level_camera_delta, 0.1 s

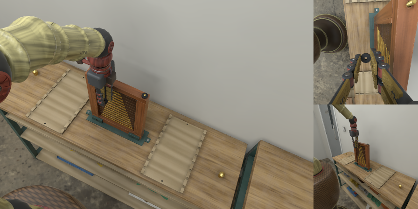R -103 797 539, 0 100 0, 42 0 91, 21. Base. Camera 1103, 10 83 55, 99 -12 0

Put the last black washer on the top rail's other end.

R477452523500500501479 B500500500
